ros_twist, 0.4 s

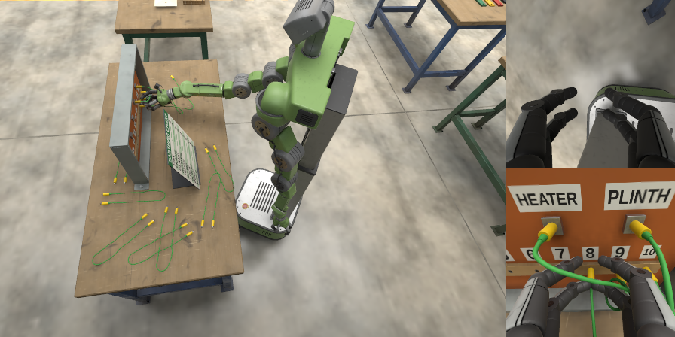R 810 59 949, 82 48 -32, 51 -86 0, 21, tips 18 -19 147, 18 19 146, -18 7 140, -18 -7 140. L -149 274 491, -27 12 -96, 96 1 -27, 40, tips 18 28 147, 18 -28 147, -18 -28 147, -18 28 147. Base. Camera -42 848 2112, 12 -48 -87, -93 -37 8

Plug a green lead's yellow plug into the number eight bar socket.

right_twist: {linear: {x: -0.009, y: -0.008, z: -0.010}, angular: {x: 0.00, y: 0.01, z: 0.00}}
right_gripper: {position: 0.021}
right_thumb: {thumb_x: 0.000, thumb_y: 0.000, thumb_z: 0.000}
right_index: {index_x: 0.000, index_y: 0.000, index_z: 0.000}
right_middle: {middle_x: 0.000, middle_y: 0.000, middle_z: 0.000}
right_ring: {ring_x: 0.000, ring_y: 0.000, ring_z: 0.000}
left_twist: {linear: {x: 0.001, y: 0.001, z: 0.000}, angular: {x: 0.00, y: 0.00, z: 0.00}}
left_gripper: {position: 0.040}
left_thumb: {thumb_x: 0.000, thumb_y: 0.000, thumb_z: 0.000}
left_index: {index_x: 0.000, index_y: 0.000, index_z: 0.000}
left_middle: {middle_x: 0.000, middle_y: 0.000, middle_z: 0.000}
left_ring: {ring_x: 0.000, ring_y: 0.000, ring_z: 0.000}
cmd_vel: {linear: {x: 0.001, y: 0.001}, angular: {z: 0.002}}
